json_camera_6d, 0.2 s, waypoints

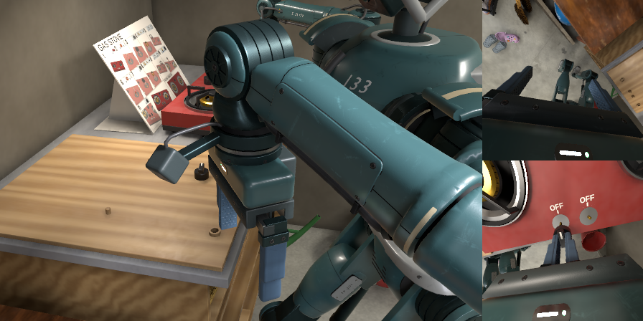R 84 -276 1432, 0 87 49, 28 -47 84, 11. L 6 96 483, 0 87 49, -36 -45 82, 110. Base. Camera 586, 0 -88 -48
{"right": {"position": [0.084, -0.276, 1.432], "rotation": [-0.960, -0.137, 0.244, 0.279, -0.467, 0.839], "gripper": 0.011}, "left": {"position": [0.006, 0.096, 0.483], "rotation": [-0.933, 0.173, -0.316, -0.361, -0.453, 0.815], "gripper": 0.110}, "base": [0.000, 0.000, 0.000]}

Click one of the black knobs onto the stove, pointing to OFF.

{"right": {"position": [0.073, -0.269, 1.438], "rotation": [-0.962, -0.132, 0.238, 0.272, -0.468, 0.841], "gripper": 0.000}, "left": {"position": [0.006, 0.096, 0.483], "rotation": [-0.933, 0.173, -0.316, -0.361, -0.453, 0.815], "gripper": 0.110}, "base": [0.000, 0.000, 0.000]}
